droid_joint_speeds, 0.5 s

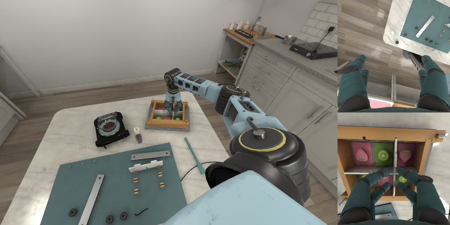R joints 54 56 -57 63 -109 84 -43, 522 -473 87, -1 -2 -100, -71 -71 2, 14, tips 19 -15 131, 19 15 131, -19 15 131, -19 -15 131. L joints 169 69 -135 103 121 -115 109, 359 370 475, 0 0 -100, -19 -98 0, 112, tips 19 66 131, 19 -66 131, -19 -66 131, -19 66 131. Torso joints 811. Base. Head -43 46. Camera 113 -56 653, 51 -48 -72, -68 -73 0

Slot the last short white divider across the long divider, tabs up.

[-0.12, 0.26, -0.03, 0.93, 0.10, 0.08, -0.32, 0.87, 0.000, 0.000, 0.000, 0.000, 0.000, 0.000, 0.000, 0.000, 0.000, 0.000, 0.000, 0.000, -0.01, -0.01, 0.00, 0.00, 0.00, 0.00, 0.00, 0.00, 0.000, 0.000, 0.000, 0.000, 0.000, 0.000, 0.000, 0.000, 0.000, 0.000, 0.000, 0.000, 0.000, 0.000, 0.000, 0.000, 0.00, 0.00]
